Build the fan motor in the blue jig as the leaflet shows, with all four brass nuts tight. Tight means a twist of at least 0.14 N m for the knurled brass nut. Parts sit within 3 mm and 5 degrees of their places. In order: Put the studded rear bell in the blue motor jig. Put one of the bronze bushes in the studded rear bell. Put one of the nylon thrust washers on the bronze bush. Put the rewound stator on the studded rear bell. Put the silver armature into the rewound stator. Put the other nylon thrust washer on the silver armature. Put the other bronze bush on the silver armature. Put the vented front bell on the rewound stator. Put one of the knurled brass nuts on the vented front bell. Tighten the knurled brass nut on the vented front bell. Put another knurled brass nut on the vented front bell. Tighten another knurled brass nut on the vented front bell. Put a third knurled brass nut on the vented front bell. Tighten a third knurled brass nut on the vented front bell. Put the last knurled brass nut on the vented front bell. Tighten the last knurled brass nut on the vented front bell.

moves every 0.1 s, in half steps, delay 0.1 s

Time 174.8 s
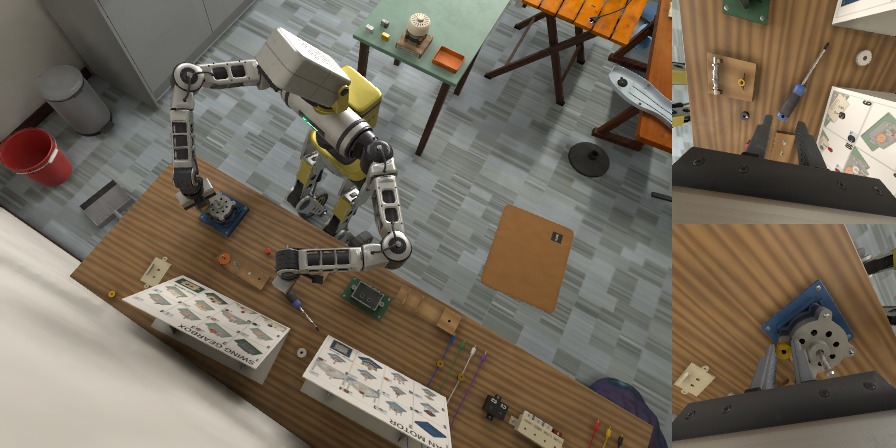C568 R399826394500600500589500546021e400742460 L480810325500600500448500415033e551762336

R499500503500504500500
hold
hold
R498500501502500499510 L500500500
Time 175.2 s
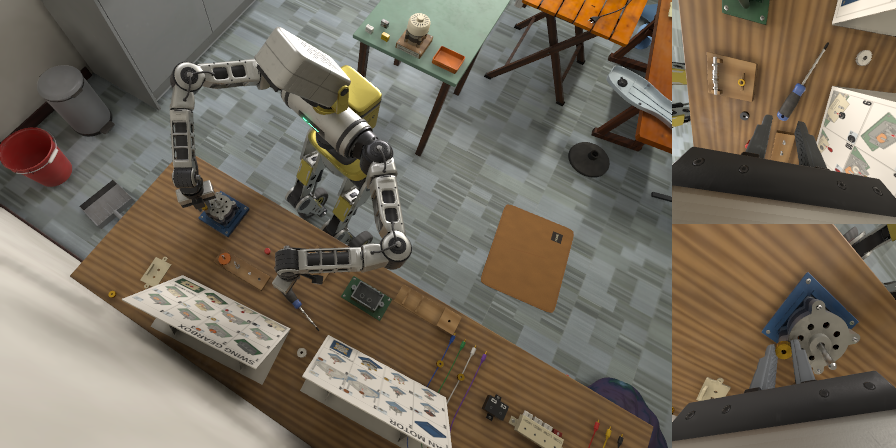C568 R399826394500600499594500535021e401742460 L480810325500600500448500415033e551762336

R498500501502500499507
hold
hold
R502500499500492500500
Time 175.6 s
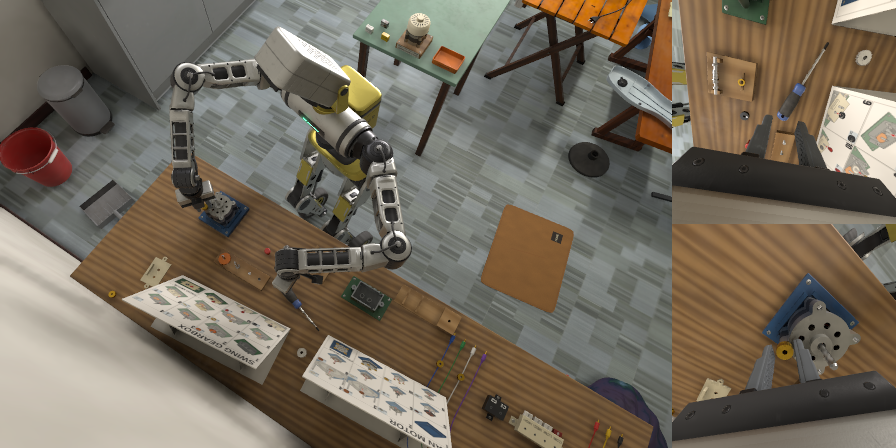C568 R399826394500600500594500534028e401742460 L480810325500600500448500415033e551762336

R502500499500450500500
R501500502500406500500
R498500501500384500500e492512509
R500500500500378500500
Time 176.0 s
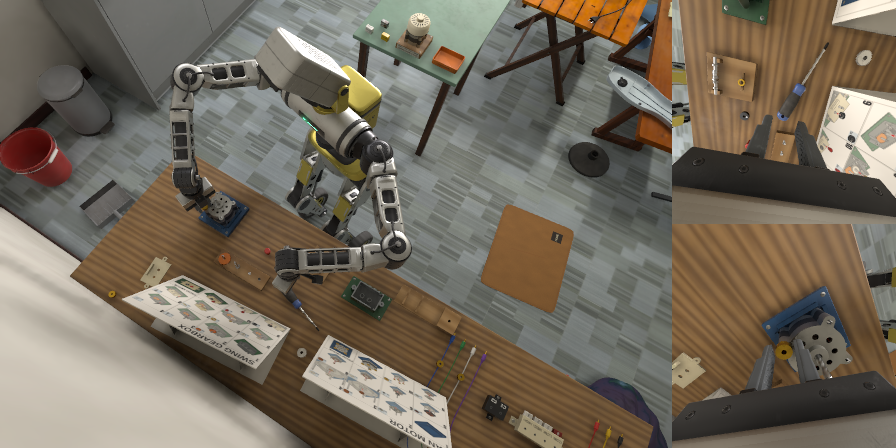C568 R399826394500600500569500572028e400744461 L480810325500600500448500415033e551762336

R500500500500378500500
R500500500498378501500
R500500500500378500500
R500500500500378500500
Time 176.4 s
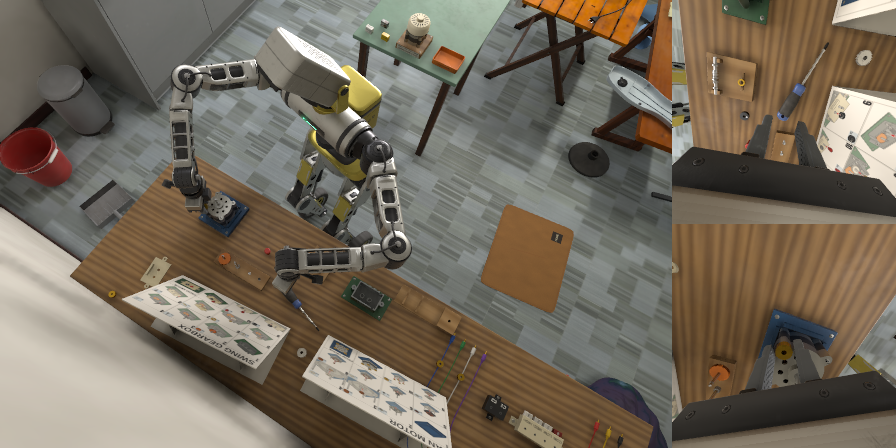C568 R399826394500600500486500599028e398747462 L480810325500600500448500415033e551762336

R500500500500380500500e497508503
R500500500500380500500
R500500500500378500500
R500500500500378500500
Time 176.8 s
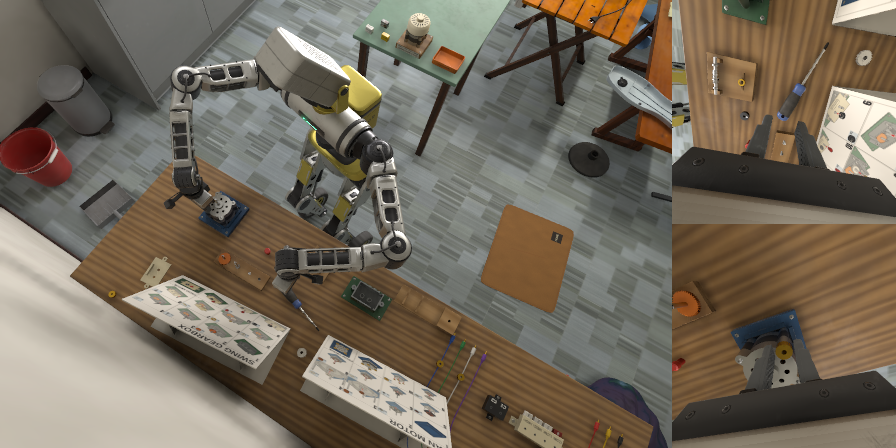C568 R399826394500600500409500541028e397750463 L480810325500600500448500415033e551762336

R500500500500378500500
R500500500500378500500
R500500500500378500500e498508501
R499500498499380498500
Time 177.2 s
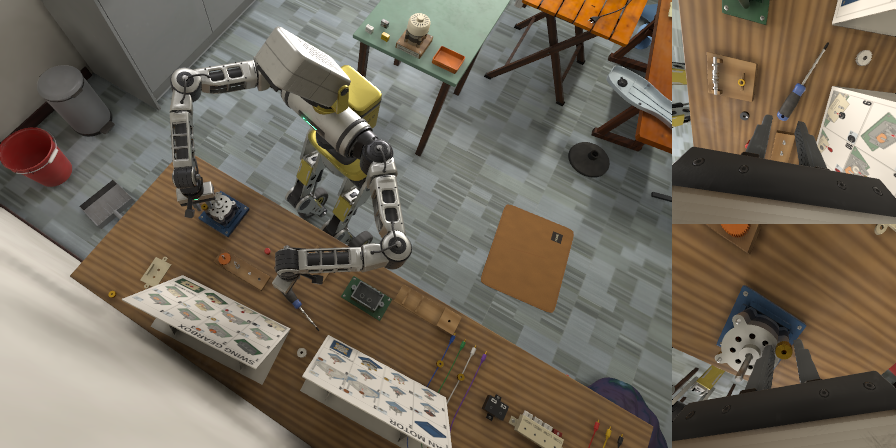C568 R399826394500600500406500465028e396753464 L480810325500600500448500415033e551762336

R500500500500380500500
R500500500500378500500
R500500500500378500500
R500500500500378500500e499504498
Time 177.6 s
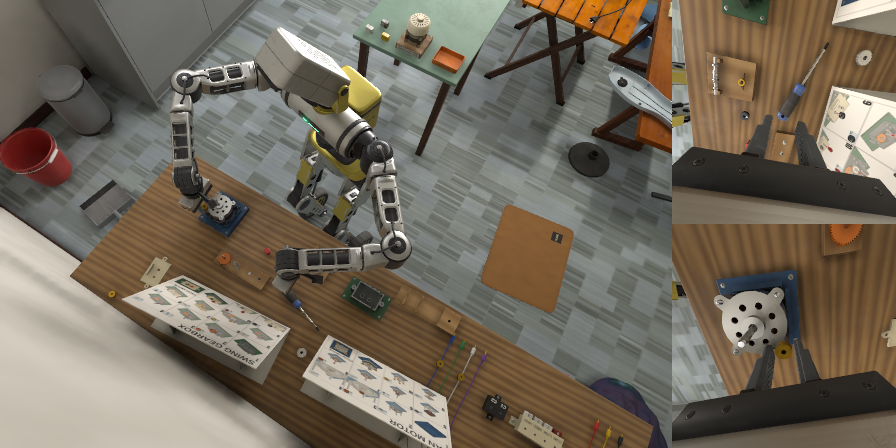C568 R399826394500600500469500405028e396755464 L480810325500600500448500415033e551762336

R500500500500378500500
R502500499500378500500
R500502500500380500500
R500500500500380500500
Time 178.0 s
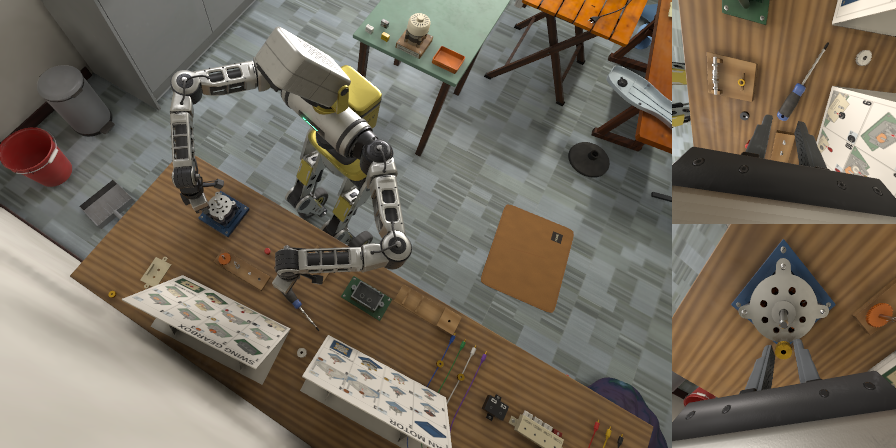C568 R399826394500600500554500416028e395757465 L480810325500600500448500415033e551762336

R500500500500378500500e500502500
R500500500500386500472
R500500500500428500500
R500500500500474500500
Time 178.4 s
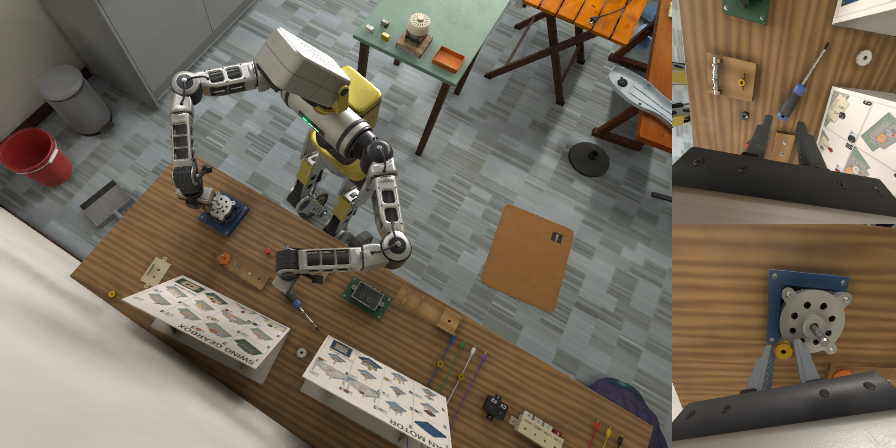C568 R399826394500600500599500484021e395758465 L480810325500600500448500415033e551762336

hold
R500500500500508500500
R500500500500550500500
R500500500500594500500
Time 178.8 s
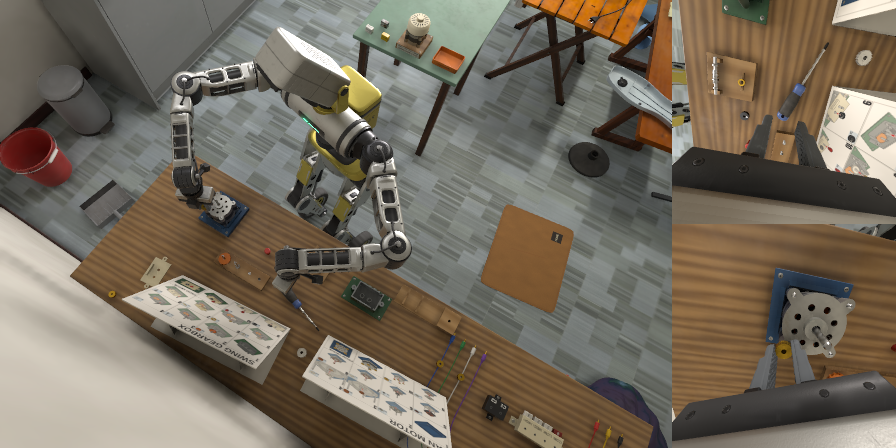C568 R399826394500600500597500474021e395758465 L480810325500600500448500415033e551762336

R500500500500616500500
R500500500500620500500e502488495
R500500500500622500500
R500500500500622500500
